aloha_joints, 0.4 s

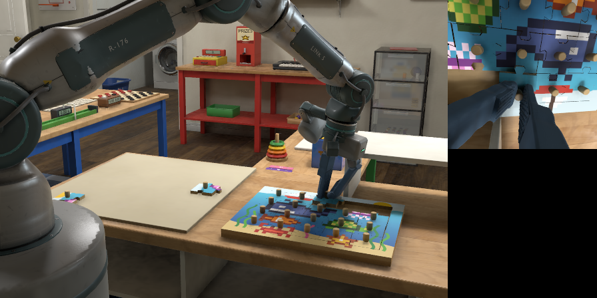R joints 29 59 67 11 58 -28, 648 -292 43, 2 17 -99, 11 98 17, 9. Torso joints 175. Base. Camera -434 -660 461, 83 49 -27, 50 -86 0
[0.499, 1.026, 1.169, 0.187, 1.019, -0.494, 0.11, 0.175, 0.000, 0.000, 0.000]

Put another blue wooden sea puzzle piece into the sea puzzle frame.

[0.497, 1.023, 1.174, 0.187, 1.017, -0.492, 0.00, 0.175, 0.000, 0.000, 0.000]
